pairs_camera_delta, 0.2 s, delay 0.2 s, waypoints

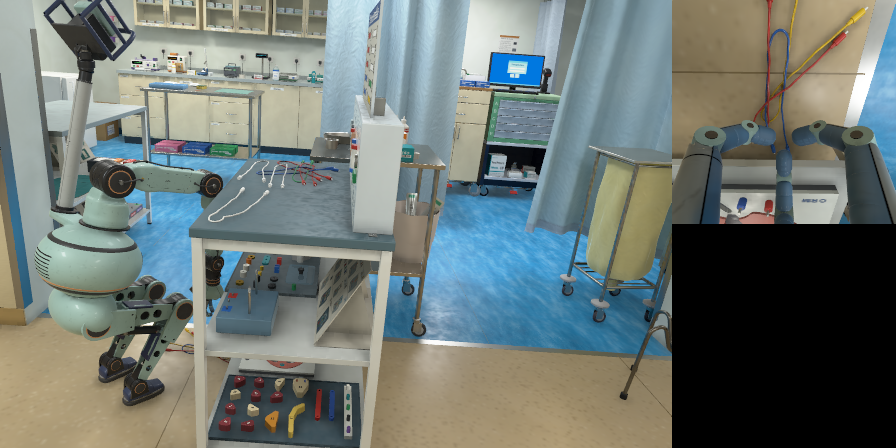R -540 398 2240, -6 94 32, 50 -25 83, 21, tips 0 -19 133, 16 9 132, -16 9 133. Base. Camera 1336, 7 -94 -33

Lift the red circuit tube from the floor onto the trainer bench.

position x=-2 y=+89 z=+3 rotation rx=-0.3 ry=+3.0 rz=+0.3 index index_x=-1 index_y=+0 index_z=+0 middle middle_x=+0 middle_y=+0 middle_z=+0 | base forward=+0 left=+0 turn_left=+0.0
